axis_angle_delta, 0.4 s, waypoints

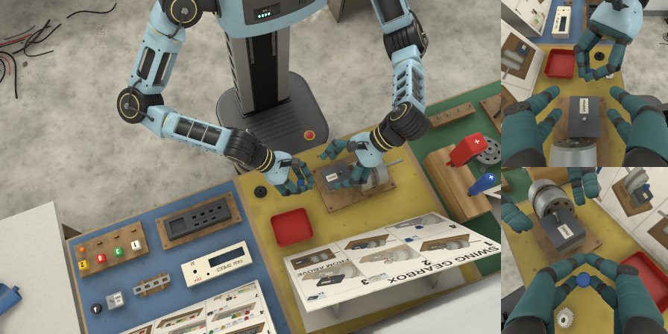R 508 -96 72, 41 58 -70, 81 -58 0, 0, tips 19 -4 131, 19 9 131, -19 13 131, -19 -16 131. L 522 -17 122, -1 -68 -73, -100 1 1, 67, tips 19 42 131, 19 -41 131, -19 -41 131, -19 42 131. Base. Camera 826 -289 1165, -35 7 -93, 35 93 -7

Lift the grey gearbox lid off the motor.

right position: -0.1 0.0 -3.9; rotation: -0.34 0.06 -0.94 0.9; gripper: 0.0; thumb: 0.0 0.0 0.0; index: 0.0 -0.1 -0.1; middle: 0.0 -0.3 -0.1; ring: 0.0 0.3 -0.1
left position: 0.0 -0.2 -3.5; rotation: -0.14 -0.37 0.92 0.8; gripper: 5.4; thumb: 0.0 -0.9 0.0; index: 0.0 0.9 0.0; middle: 0.0 0.9 0.0; ring: 0.0 -0.8 0.0
base: 0.0 0.0 -0.1
